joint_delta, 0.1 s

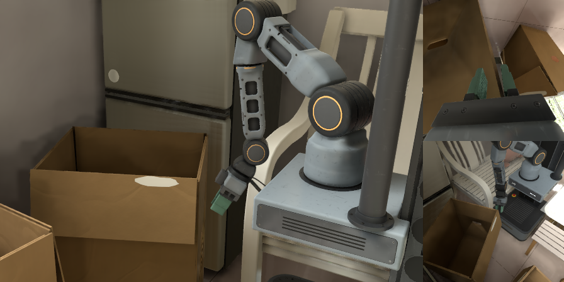R joints 20 52 138 -44 -37 0, 366 -27 536, 40 29 -87, -40 91 12, 30. Torso joints 310. Camera -185 1128 1211, 42 -84 -35, -89 -46 3

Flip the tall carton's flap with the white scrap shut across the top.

R529587480497364484500
